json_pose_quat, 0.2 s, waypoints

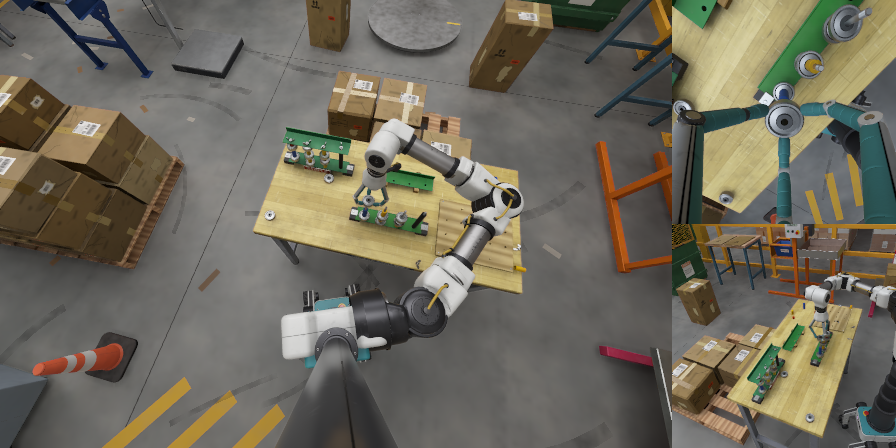R 442 -192 214, 0 0 -100, -97 22 0, 42, tips 0 -27 199, 24 14 199, -23 14 199. Base. Camera 43 -17 1048, 36 -4 -93, -13 -99 0
{"arm": {"position": [0.442, -0.192, 0.214], "rotation": [0.000, -0.624, 0.782, 0.001], "gripper": 0.042, "thumb": [0.000, -0.027, 0.199], "index": [0.024, 0.014, 0.199], "middle": [-0.023, 0.014, 0.199]}, "base": [0.000, 0.000, 0.000]}

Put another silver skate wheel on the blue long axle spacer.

{"arm": {"position": [0.444, -0.191, 0.207], "gripper": 0.027, "thumb": [0.000, -0.014, 0.195], "index": [0.007, 0.004, 0.193], "middle": [-0.006, 0.004, 0.194]}}
